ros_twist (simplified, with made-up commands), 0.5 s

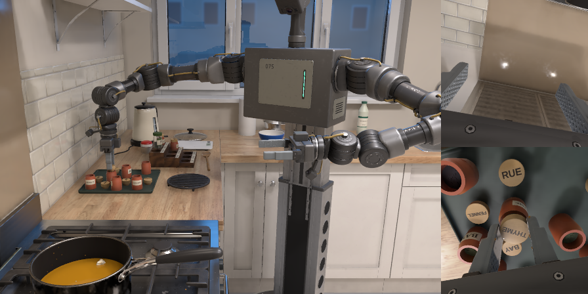R 444 -618 993, 0 0 -100, -80 -61 0, 32. L 531 155 1209, 60 -80 -3, 80 60 0, 109. Base. Camera 1454 673 1496, -78 -57 -26, -59 81 1

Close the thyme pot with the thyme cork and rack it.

right_twist: {linear: {x: 0.000, y: 0.001, z: -0.054}, angular: {x: 0.00, y: -0.01, z: -0.01}}
right_gripper: {position: 0.020}
left_twist: {linear: {x: 0.000, y: 0.001, z: 0.000}, angular: {x: 0.00, y: 0.00, z: 0.00}}
left_gripper: {position: 0.109}
cmd_vel: {linear: {x: 0.000, y: 0.000}, angular: {z: 0.000}}
